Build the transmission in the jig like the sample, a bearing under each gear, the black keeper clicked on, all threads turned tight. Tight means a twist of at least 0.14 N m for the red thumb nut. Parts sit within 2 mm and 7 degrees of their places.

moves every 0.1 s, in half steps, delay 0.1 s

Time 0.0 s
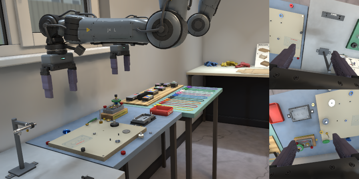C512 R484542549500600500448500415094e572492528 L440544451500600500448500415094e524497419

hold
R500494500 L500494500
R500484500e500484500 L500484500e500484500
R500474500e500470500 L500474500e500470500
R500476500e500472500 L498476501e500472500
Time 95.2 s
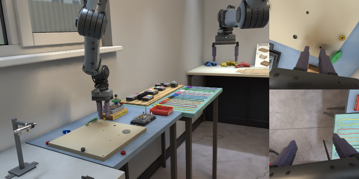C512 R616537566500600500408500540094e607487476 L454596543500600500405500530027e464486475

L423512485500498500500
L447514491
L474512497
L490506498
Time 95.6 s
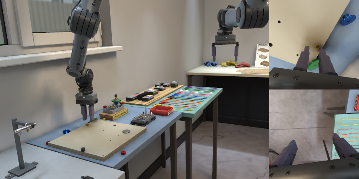C512 R616537566500600500408500540094e607487476 L439598541500600500404500529027e459485478

hold
hold
hold
L502512499
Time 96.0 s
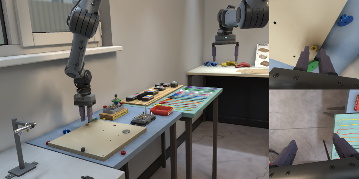C512 R616537566500600500408500540094e607487476 L438599540499600500404500529027e459485478

L500524500
L500520500
L500512500
L500508500
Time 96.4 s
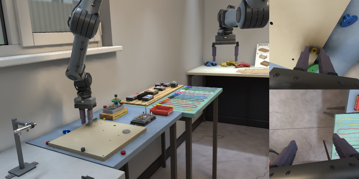C512 R616537566500600500408500540094e607487476 L438603540499600500404500529027e459486481

hold
L498502501
L500502500500500500473
hold
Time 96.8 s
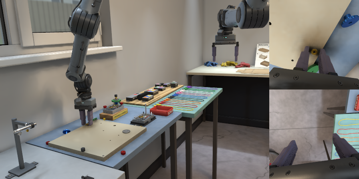C512 R616537566500600500408500540094e607487476 L438604540499600500404500529027e459486482

L500500500
hold
hold
hold
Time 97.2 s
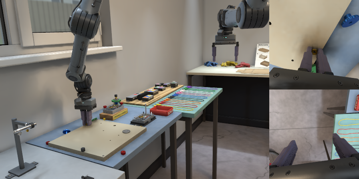C512 R616537566500600500408500540094e607487476 L438604540500600500404500529015e459486482

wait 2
L508488503
L521476508
L546472514e526506475
L569474521
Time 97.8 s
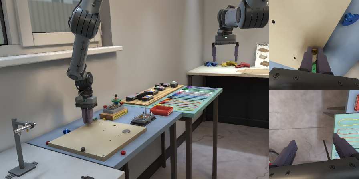C512 R616537566500600500408500540094e607487476 L442600542499600500404499529015e462486478

L584476525
L588476527
L590478528
L593480529
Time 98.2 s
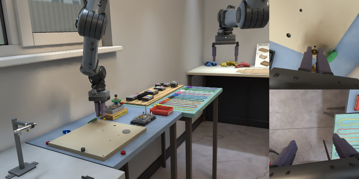C512 R616537566500600500408500540094e607487476 L460595547499600500404499529015e469488476

L593480529
L590480528
L590480528
L590478528
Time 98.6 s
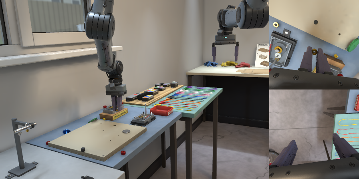C512 R616537566500600500408500540094e607487476 L481590554499600500404499529015e475490478

L590480528
L590480528
L585482526
L577486524
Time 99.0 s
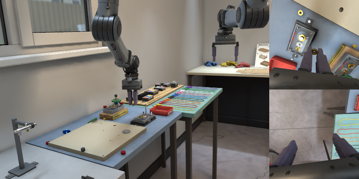C512 R616537566500600500408500540094e607487476 L501585561499600500404500529015e480492483

L557496518
L536502512
L516502506
hold
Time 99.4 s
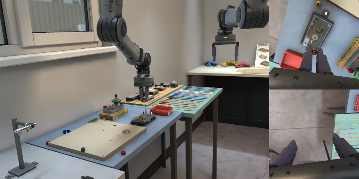C512 R616537566500600500408500540094e607487476 L512585564499600500404499529015e482492488

L500500500
hold
L500502500
L500504500
L500508500
